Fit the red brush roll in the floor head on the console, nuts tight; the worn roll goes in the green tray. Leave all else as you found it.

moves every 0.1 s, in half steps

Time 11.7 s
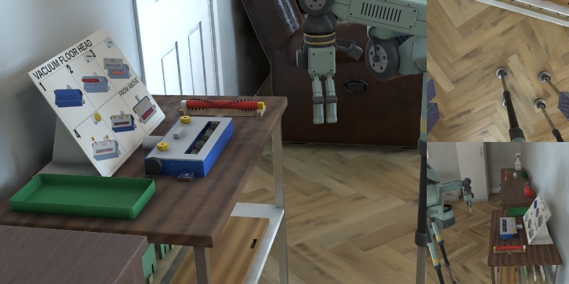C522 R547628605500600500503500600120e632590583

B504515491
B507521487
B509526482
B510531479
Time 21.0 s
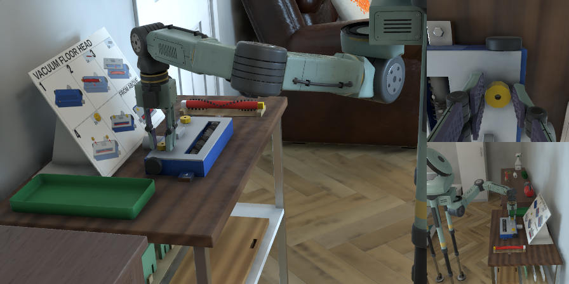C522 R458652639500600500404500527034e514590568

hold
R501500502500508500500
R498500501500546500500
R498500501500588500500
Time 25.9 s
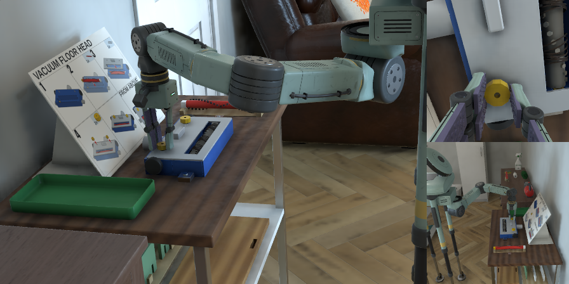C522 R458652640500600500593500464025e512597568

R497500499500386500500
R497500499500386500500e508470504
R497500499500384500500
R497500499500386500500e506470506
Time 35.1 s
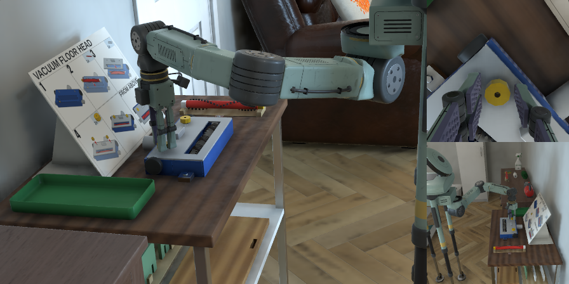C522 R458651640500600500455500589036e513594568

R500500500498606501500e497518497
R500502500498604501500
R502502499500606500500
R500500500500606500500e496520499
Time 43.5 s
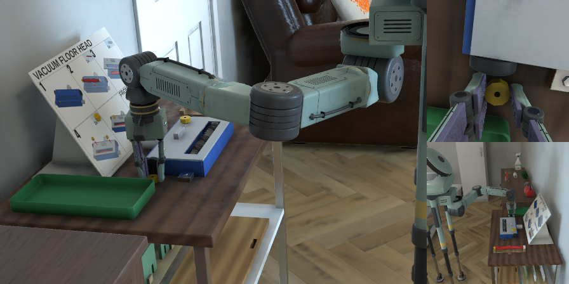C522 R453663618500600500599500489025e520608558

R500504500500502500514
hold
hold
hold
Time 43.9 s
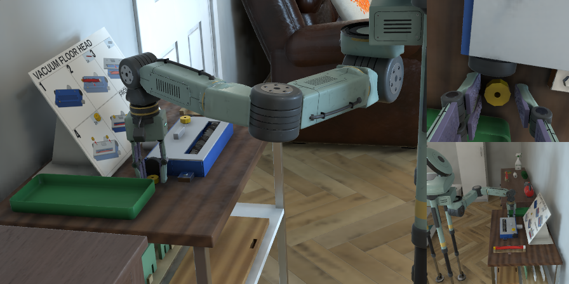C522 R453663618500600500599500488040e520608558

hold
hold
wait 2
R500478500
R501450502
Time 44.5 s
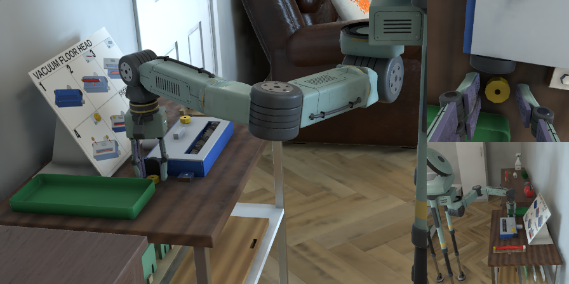C522 R453661618500600500599500488040e520608558

R502422506502504499500e500462506
R505416513500512500506e498454511
R512430540500538500500e483466523
R519456572500564500500e471484532
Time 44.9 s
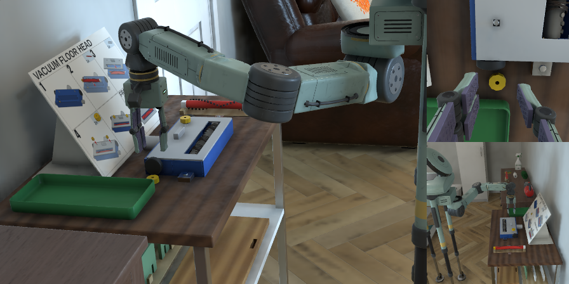C522 R455644624499600500595501469045e519600561

R522484588499578498500e462500537
R524496591499582498500e461504539
R524500591500584500500e462496543
R524500591500584500500e469476545
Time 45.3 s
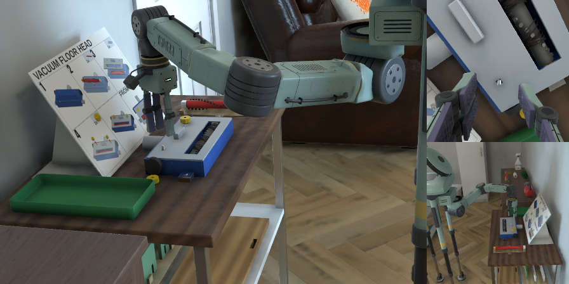C522 R460643644500600500559500419046e511599569

R524500593500584500500e467480550
R524500593500584500500e462500554
R523502589502584499500e461510556
R523502589502584499500e462510560
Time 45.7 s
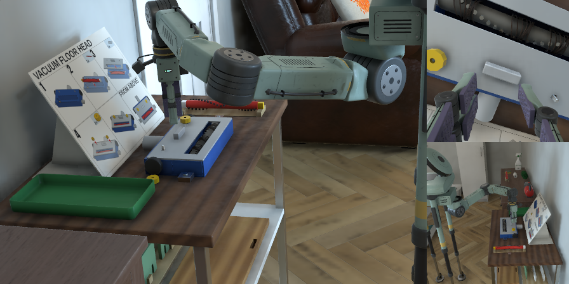C522 R465643664500600500499500400046e503597581

R525500589500582500500e463512564
R524500587500578500500e468510564
R518500570502562499500e476506553
R512500547502544499500
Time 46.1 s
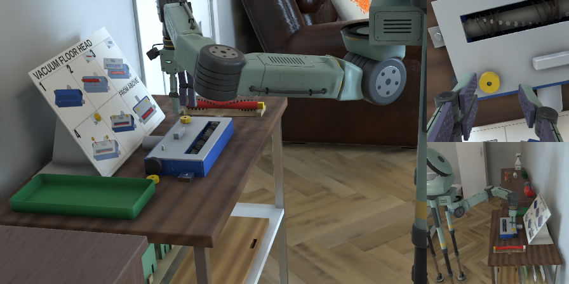C522 R470643681500600500450500414046e496599595

R505500521500522500500
hold
hold
hold
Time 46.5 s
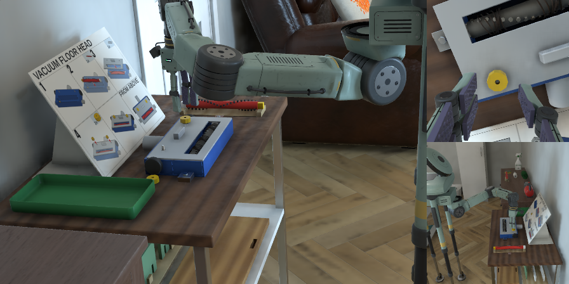C522 R470643682500600499444500417046e495599597

R500520500
R499542498
R499546498500502500500
R499534498
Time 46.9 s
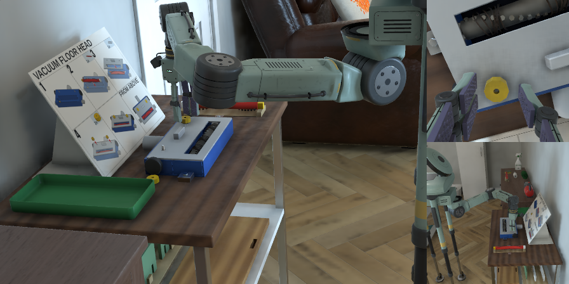C522 R470650682500600499444500417046e494603597

R500518500
hold
hold
R500500500500500500460
R500500500500500500460
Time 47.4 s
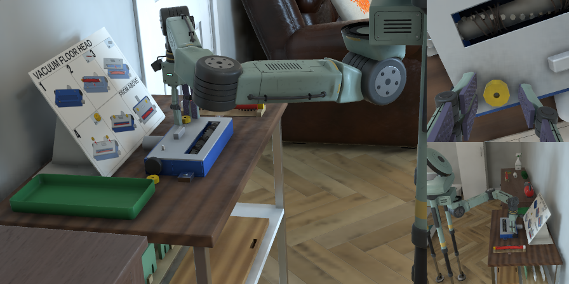C522 R470652682500600500444500417046e494605596

R500500500500500500460
R500500500500500500460
R500500500500500500465
hold
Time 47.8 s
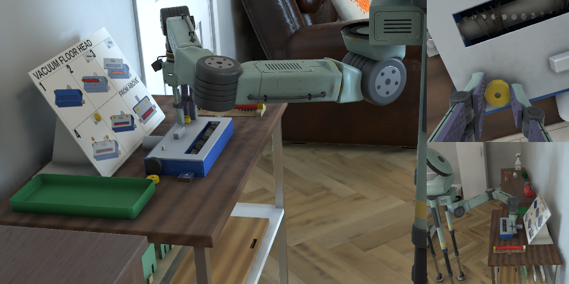C522 R470652682500600500444500417026e494605596

hold
hold
hold
hold
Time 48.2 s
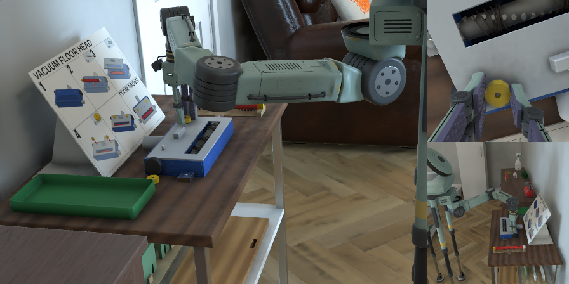C522 R470652682500600500443500418025e494605596

R499500498500452500500e503486497
R499500498500406500500
R499500498500388500500e505480496
R499500498500384500500
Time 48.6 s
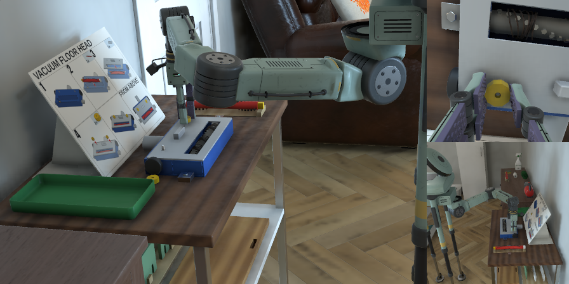C522 R470652682500600500494500400025e495602596

R499500498500386500500e506476498
R499500498500388500500
R499500498498388501500e504478501
R499500498498386501500e506474500
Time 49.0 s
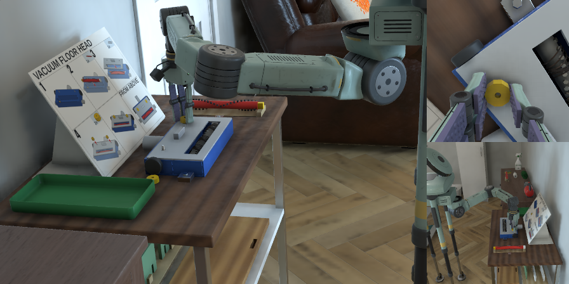C522 R470652682500600500562500422025e496598596

R499500498500386500500
R499500498500388500500e507472502
R499500498500384500500
R499500498500386500500e508470504
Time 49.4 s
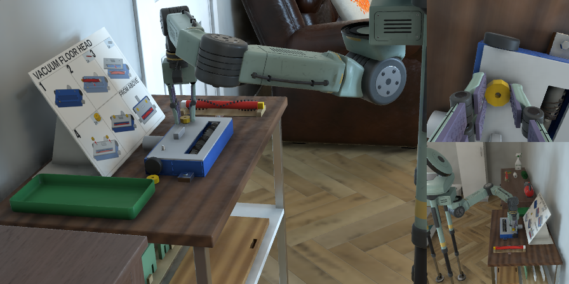C522 R470652682500600501600500494025e497592596

R499500498500386500500
R499500498499386498500e503488503
R499498498499386498500e500500500
R499498498500384500500
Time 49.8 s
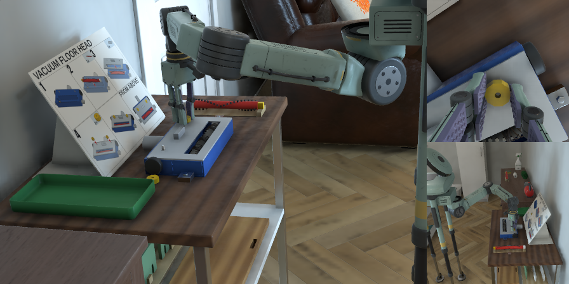C522 R470652682500600500564500577025e498589596

R499498498500386500500e500498500
R499498498500386500500e500502500
R499498498500386500500
R499498498500386500500e501496502
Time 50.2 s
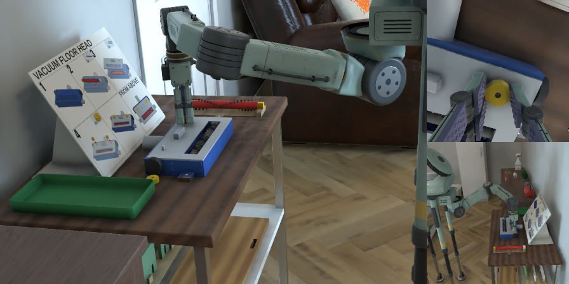C522 R470652682500600500485500599025e498588596

R499498498500386500500e499502498
R499498498500384500500
R499498498500388500500e502496499
R499498498500394500500e499504498
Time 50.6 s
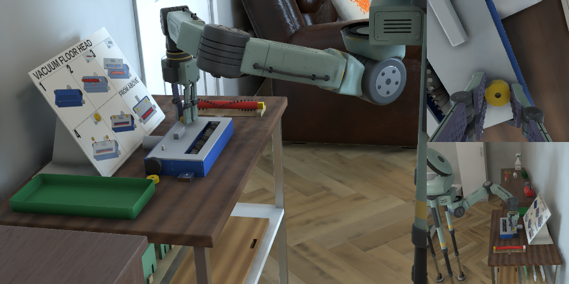C522 R470652682500600500416500555025e498588596

R499498498500432500500
R499498498500474500511
hold
hold
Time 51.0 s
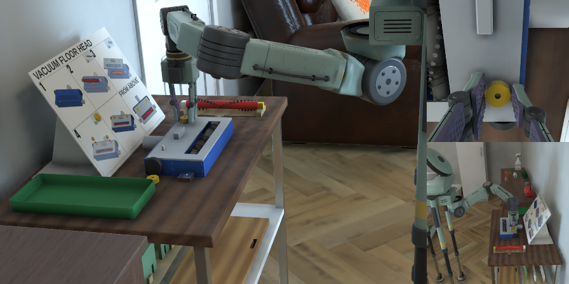C522 R470651682500600500404500527031e498588596

hold
R501500502500508500500
R501500502500548500500
R500500500500588500500
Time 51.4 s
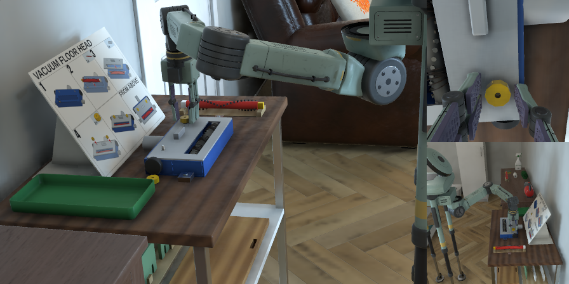C522 R470651682500600500406500534036e498590596

R500502500500606500500e493524498
R500502500500612500500
R501500502500614500500e494522500
R500500500498610501500
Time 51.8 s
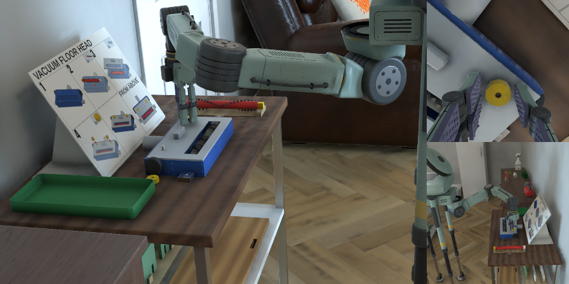C522 R470651682500600500467500595036e496596595

R500500500498614501500e494520502
R500500500500612500500
R500500500500612500500e496518501
R502500499500612500500
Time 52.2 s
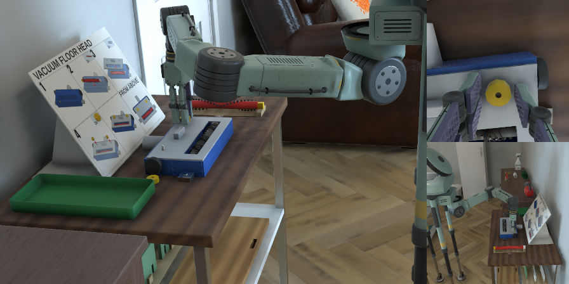C522 R470651682500600500539500592036e495600596

R500500500498614501500e495520504
R500500500500614500500e495518504
R500500500500612500500
R500500500500610500500e498512501
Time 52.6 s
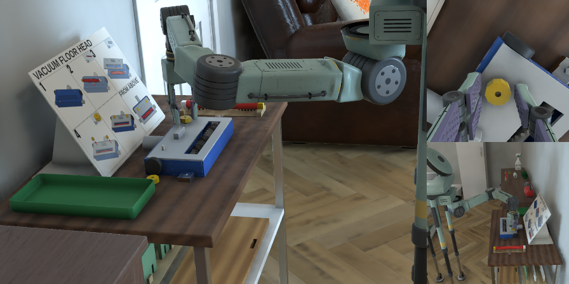C522 R470651682500600501598500522036e494605596

R500502500498612501500
R500500500498612501500e498512501
R500500500500612500500
R500500500500614500500e503486497
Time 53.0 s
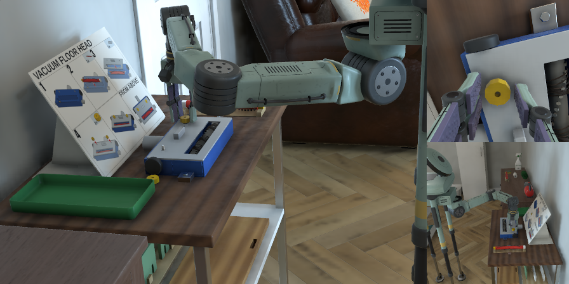C522 R470651682500600500581500442036e494608596

R499500498500612500500e504476499
R499498498500612500500
R499500498500612500500e498512501
R500502500500612500500
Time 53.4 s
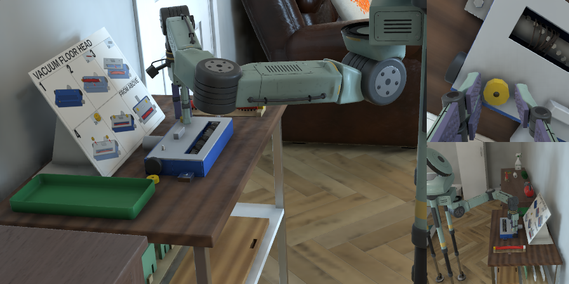C522 R470651682500600500512500401036e494606596

R500500500500614500500e500500500
R498500501500604500500e503478501
R498500501500564500500
R500500500500524500500
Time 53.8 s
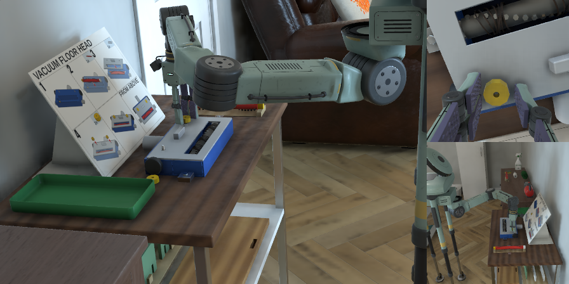C522 R470651682500600500447500415036e494605596

hold
R500500500500500500464
hold
hold
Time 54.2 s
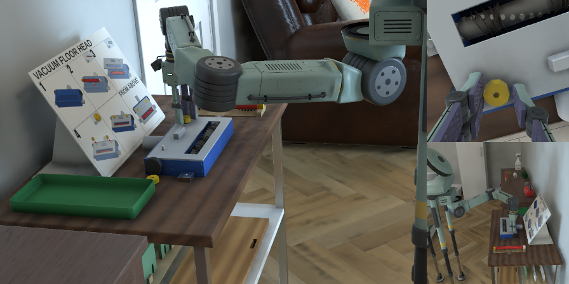C522 R470651682500600500444500417028e494605596

hold
hold
hold
hold
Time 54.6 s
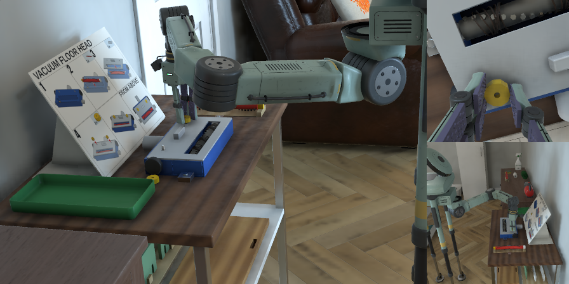C522 R470651682500600500444500417025e494605596

hold
hold
hold
R499500498501452502500e503486497
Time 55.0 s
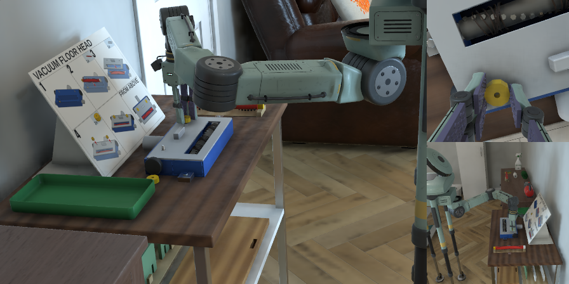C522 R470651682500600500447500415025e494605596

R499500498501406502500
R499500498500388500500e504480499
R499498498500386500500
R499498498500386500500e504476501
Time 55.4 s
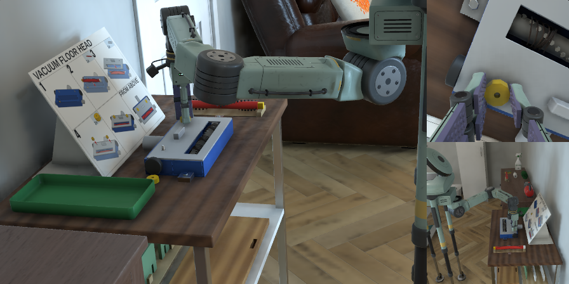C522 R470651682500600500525500403025e495601596

R500498500500388500500
R500498500500384500500e506474500
R500498500500388500500
R499498498500384500500e507472502
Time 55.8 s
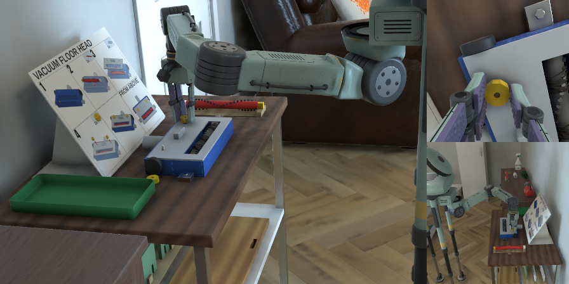C522 R470651682500600500589500454025e496597596

R499498498500386500500
R499498498500386500500e507470502
R500498500500388500500
R500498500500386500500e508468506
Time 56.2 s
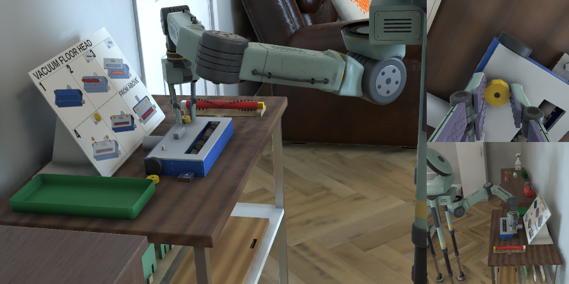C522 R470651682500600500597500526025e497591596

R497498499500386500500
R497498499500386500500e501498502
R497498499500386500500
R499498498500386500500e498504501
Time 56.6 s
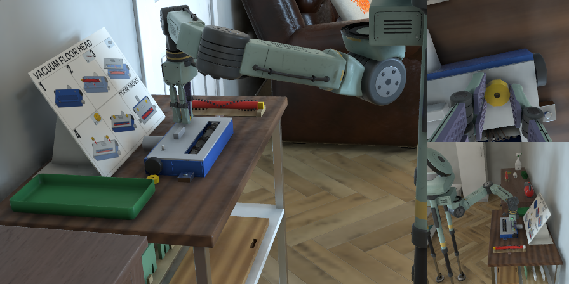C522 R470651682500600500536500593025e498589596

R499498498500386500500
R499498498500388500500
R499498498500386500500e500500500
R499498498500388500500e497510499
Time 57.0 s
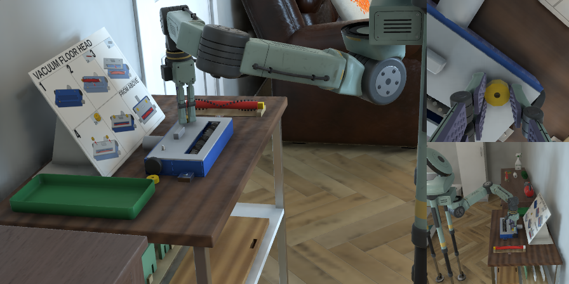C522 R470651682500600500455500589025e498588596

R499498498500386500500
R499498498500388500500e502496499
R499498498500392500500e499502498
R499498498500432500500
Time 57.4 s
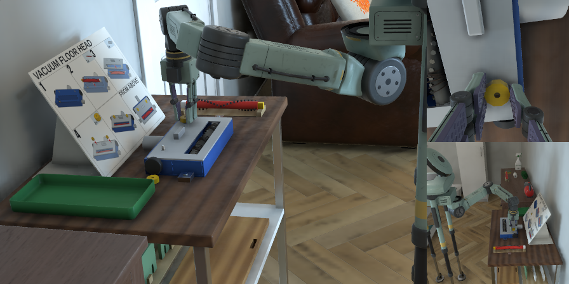C522 R470651682500600500408500539025e498589596

R499498498500474500511
hold
hold
hold
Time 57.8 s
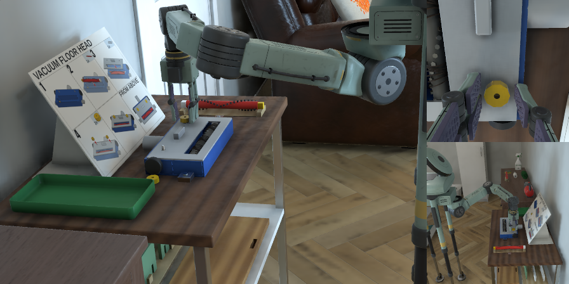C522 R470651682500600500404500528036e498588596

R501500502500506500500
R501500502500546500500
R501500502500588500500
R500502500500608500500e493526498
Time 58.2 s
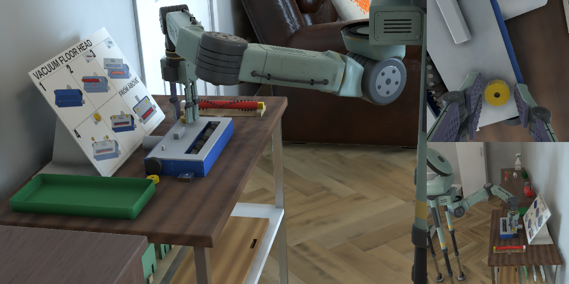C522 R470651682500600500425500566036e497592596

R500502500500610500500
R500500500500612500500e494522500
R500500500500612500500
R503500501500614500500e496520499
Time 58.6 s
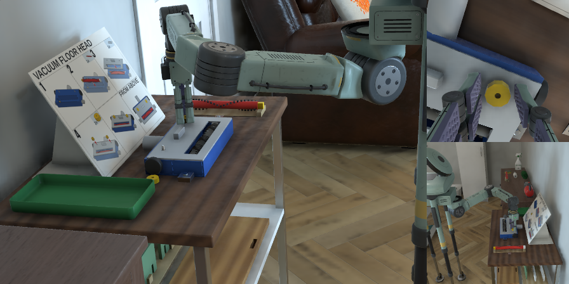C522 R470651682500600500499500600036e496597596

R502502499500612500500
R500500500500610500500e496516501
R500500500498610501500
R502500499498612501500
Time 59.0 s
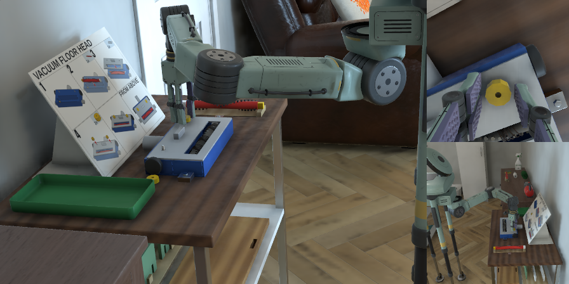C522 R470651682500600500565500576036e495601596

R502500499500614500500e496520501
R500500500500614500500
R499500498500612500500e497514503
R499502498500612500500
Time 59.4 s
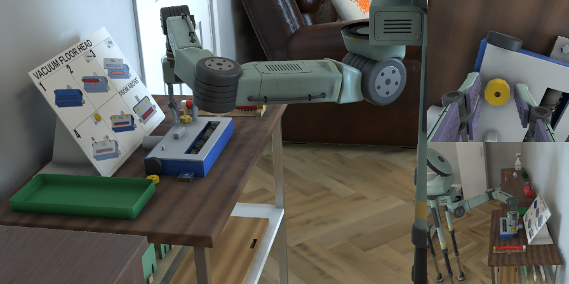C522 R470651682500600500600500491036e494605596

R499500498500612500500e499510498
R500500500498612501500e499502503
R500500500498614501500e503478501
R500502500500610500500e503484497
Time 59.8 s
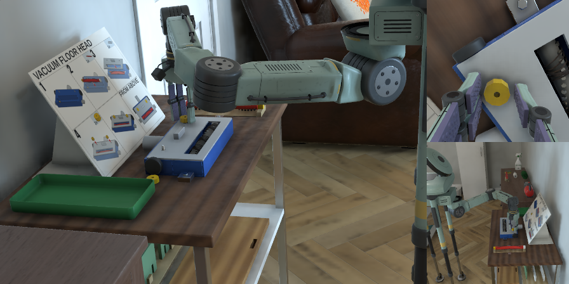C522 R470651682500600500559500420036e494605596

R500500500500612500500
R498500501500612500500e497516503
R498500501500614500500
R500500500500612500500e501492502
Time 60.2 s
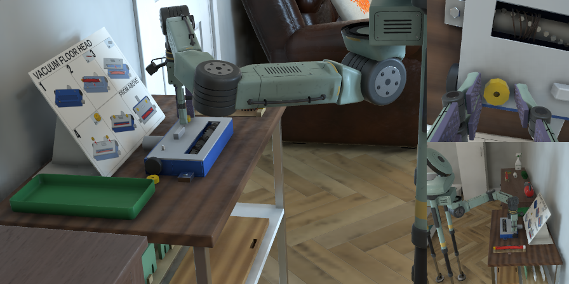C522 R470651682500600500481500402036e494607596

R500500500500604500500e504474499
R499500498500568500500
hold
hold
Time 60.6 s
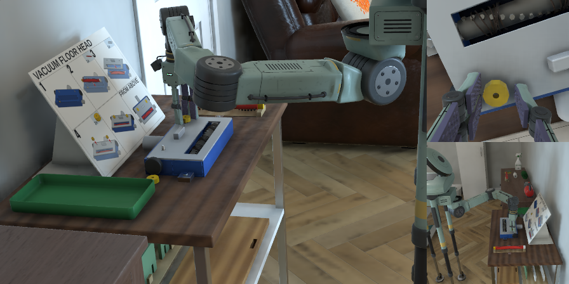C522 R470651682500600500444500417036e494605596

R500498500500500500464
hold
hold
hold
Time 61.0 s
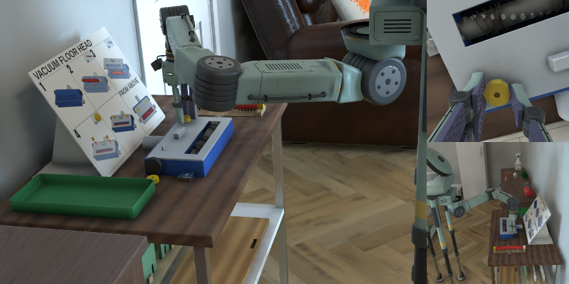C522 R470651682500600500444500417026e494605596

hold
hold
hold
hold
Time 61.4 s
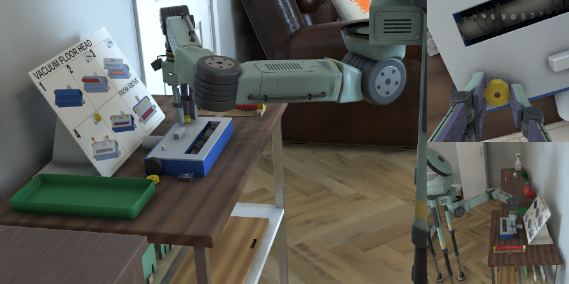C522 R470651682500600500444500417025e494605596

hold
hold
R499500498498452501500e502490499
R499500498500406500500
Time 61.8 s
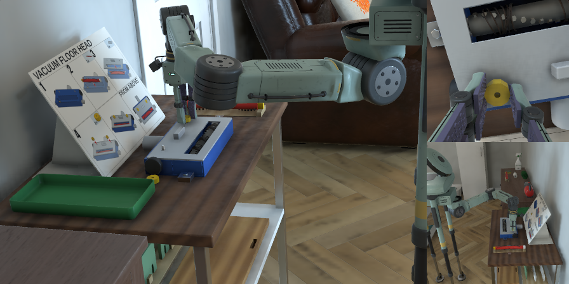C522 R470651682500600500455500411025e494604596

R499500498500390500500e504480499
R499500498500388500500
R499500498500386500500e504476501
R497500499500384500500
